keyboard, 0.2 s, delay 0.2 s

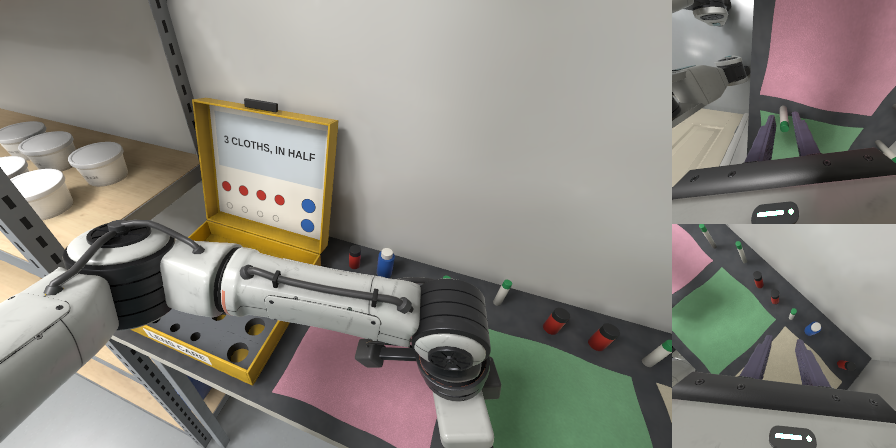R 538 395 163, -10 91 41, 97 0 23, 44. L 166 503 156, 26 97 -1, 4 0 100, 31. Base. Head 3 41. Camera 550, 0 66 75, 100 0 0

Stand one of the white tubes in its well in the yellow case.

L> x8
